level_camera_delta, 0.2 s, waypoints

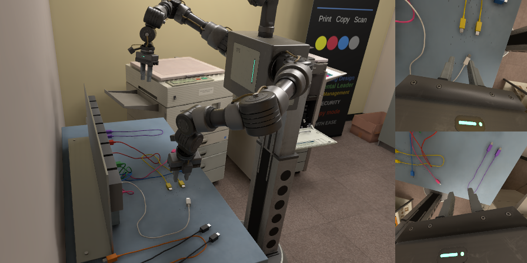R -225 437 1497, -5 100 -7, -78 0 62, 32. L -23 662 992, -10 95 30, 94 0 34, 32. Base. Camera 789, 3 43 90, 100 -6 0

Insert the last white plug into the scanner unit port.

R500500500 L529542492509525503500 B500500500
